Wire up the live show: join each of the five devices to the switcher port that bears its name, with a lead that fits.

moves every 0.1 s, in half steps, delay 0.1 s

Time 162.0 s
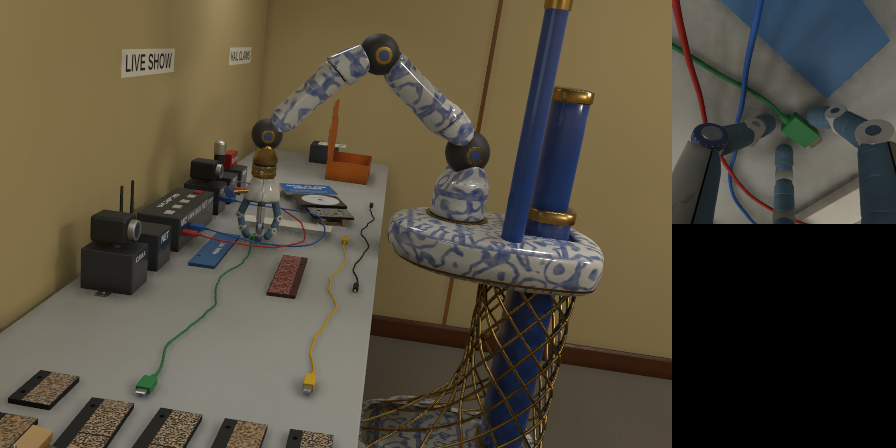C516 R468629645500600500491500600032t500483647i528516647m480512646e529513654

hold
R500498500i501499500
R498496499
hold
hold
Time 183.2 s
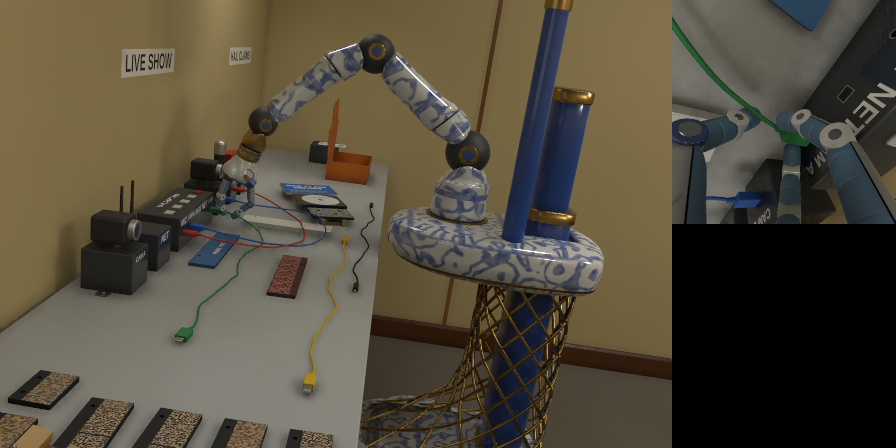C516 R443620669466594503407466510028t500468646i511497646m483517651e529513675

R513502501i484517494m521481485
R505500503i480512492m519486486
Ri478504491m517491488
Ri476499491m506499498
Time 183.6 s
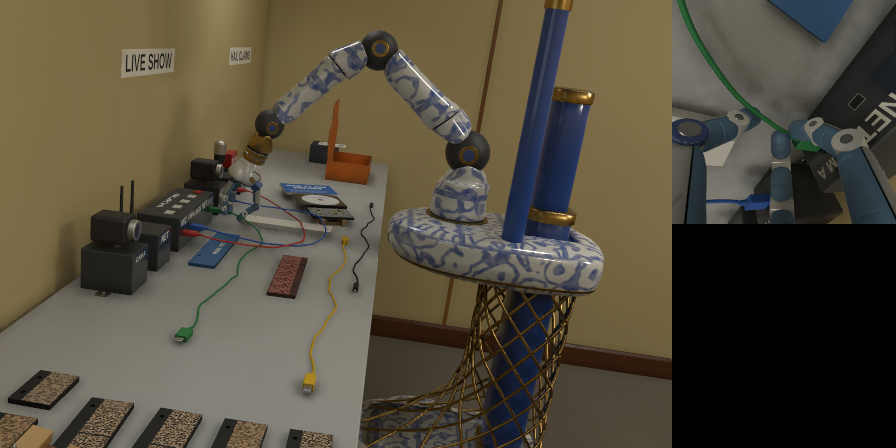C516 R446621669466594503407465510017t500468646i508509646m495499644e530511674

Ri479496492m502502500
Ri480492490m502504500
Ri480487488m503504500
Ri493497494m493510501
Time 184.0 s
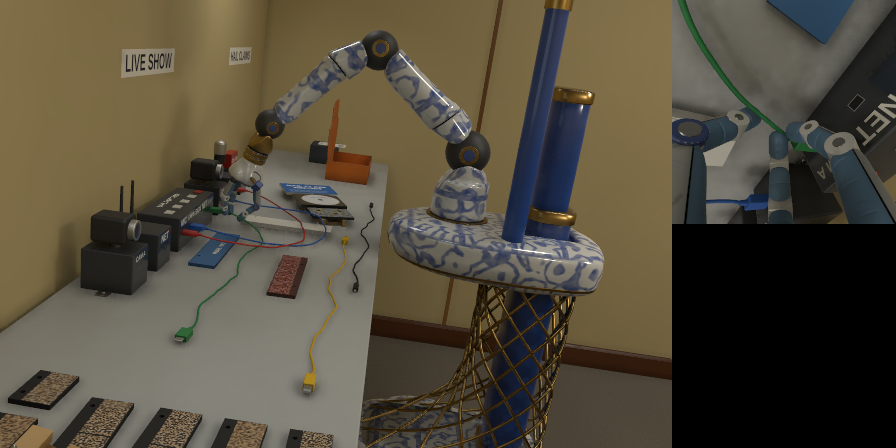C516 R446621669465594503407465510017t500468646i504508647m491498645e530511674

Ri512508499m489514501
Ri512509499m488514501
Ri511510498m490509501
Ri510512497
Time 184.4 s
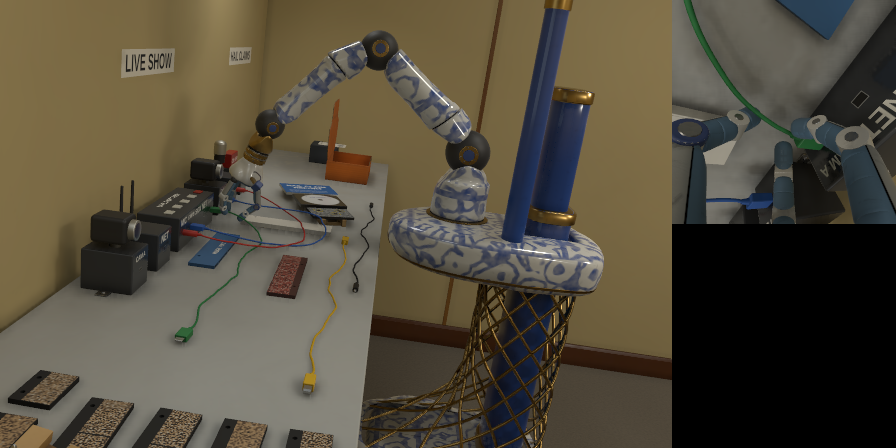C516 R446621670466594503407466510031t500468646i513510645m481511646e530511674

Ri512516499
Ri518522502
Ri519524504
Ri510507505
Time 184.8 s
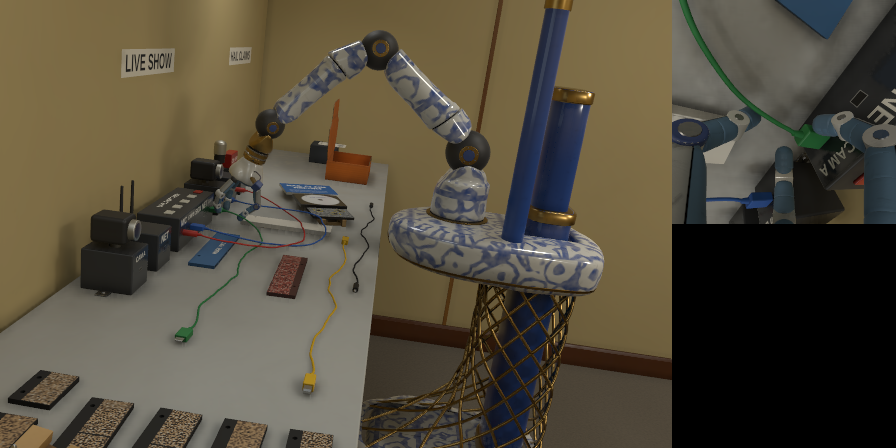C516 R446621670465594504407465510050t500468646i528528645m477513647e530511674

Ri499490503
Ri493484501
Ri493487499
Ri496492498
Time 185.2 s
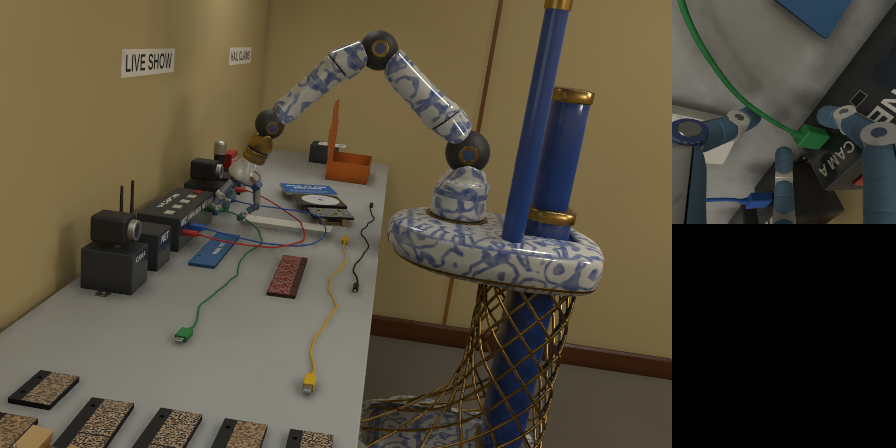C516 R446621670465594504407465510048t500468646i530522648m477513647e530511674

R499498502500498500500
R492496505504486498500
R486496508509474493500
R481498509509476493500
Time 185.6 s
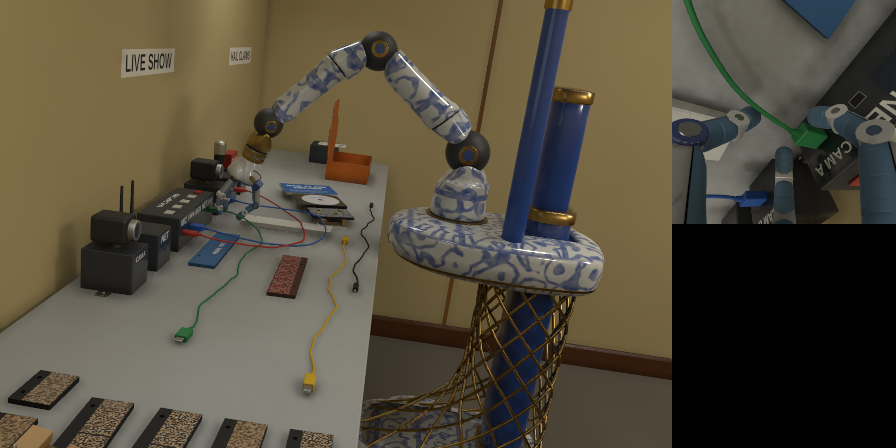C516 R445620671467594503406467500045t500468646i528516646m477513647e529512676

R480500507505482496500
R486498504
hold
hold
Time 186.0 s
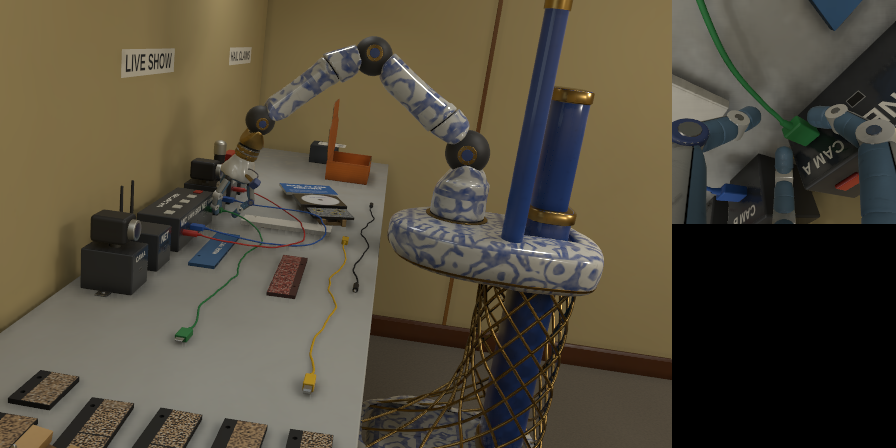C516 R442620672469595503405469492045t500468646i528516646m477513647e528514678

hold
Rt500520500i492495500m514492500
Rt500521501
Rt500519499m512493499
Rt500509499i495497500
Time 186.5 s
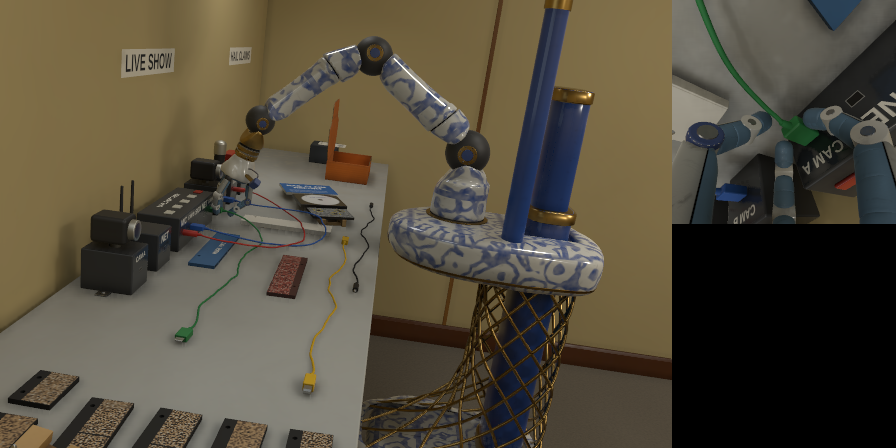C516 R442620671469595503405469492024t500483647i523513647m486508647e528514678

Rt500508499i493496499m506497499
Rt500508498i490495498m507496498
Rt500509497i488494496m509495497
Ri487493494m510495496
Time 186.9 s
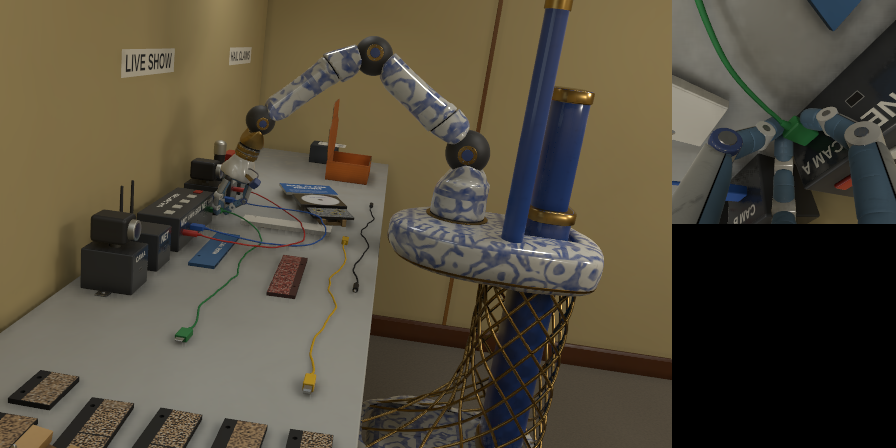C516 R442620671469595503405469492014t500492648i522513648m490505648e528514678

Rt500508496i485492493m511496495
Rt500507494i484492490m512497493
hold
hold
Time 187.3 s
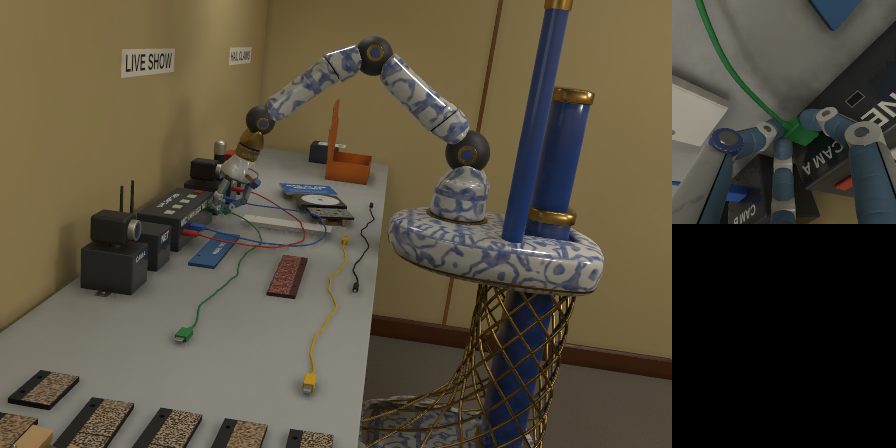C516 R442620671469595503405469492012t500492646i522512647m491504647e528514678

hold
R504498500
R509498501
R512498500
R513498498
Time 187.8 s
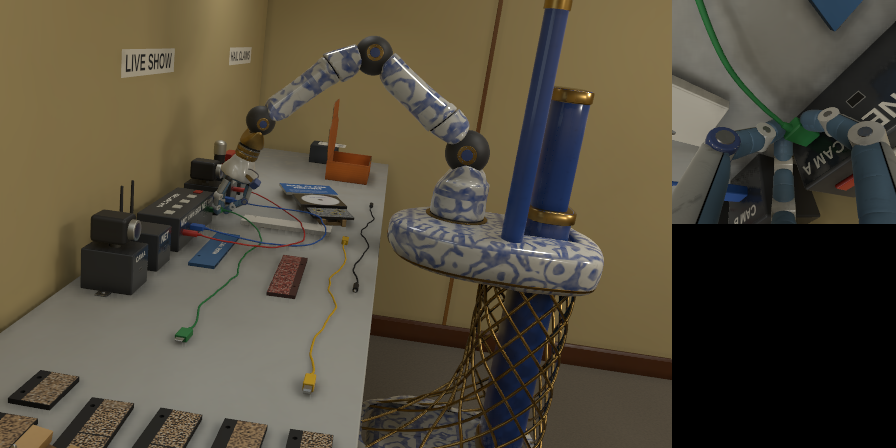C516 R442620672469595503405469492012t500493645i522513646m491505647e528514678

hold
hold
hold
Rt500496500i492492500m506496497
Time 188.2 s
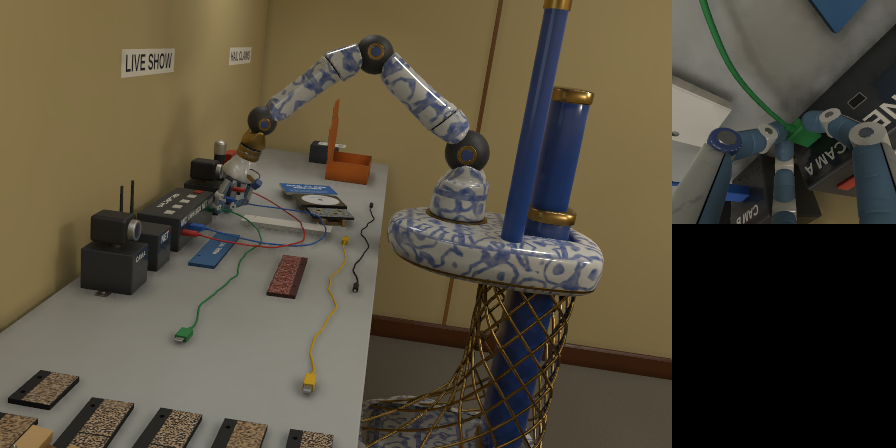C516 R443620671468595503405469492012t500495644i522515646m491506647e528513678

Rt500495500i488488500m510493495
Rt500494500i490487501m513492493
Rt500497500i484487497m516493492
Rt500502500m519497491
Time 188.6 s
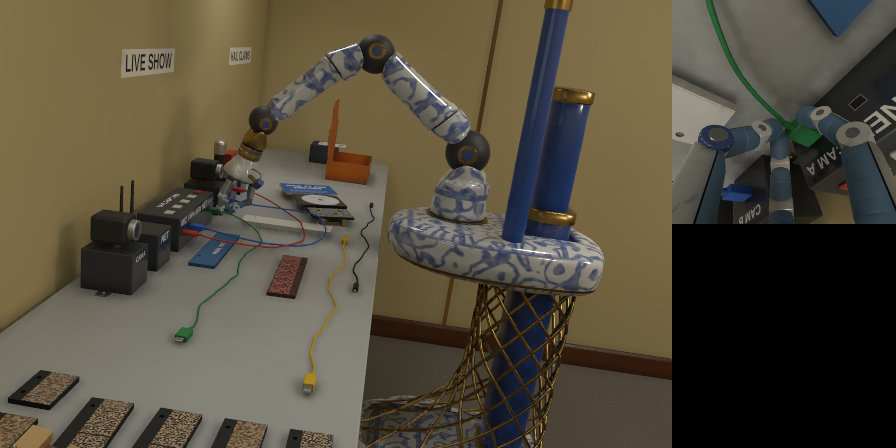C516 R444620671469595503405469492011t500489644i521508650m493499645e529513678

Rt500505500i486492495m511502495
Ri491496497m503503499
Rm501503500
Rm500503500
hold
Rm501505500
Rm502508500
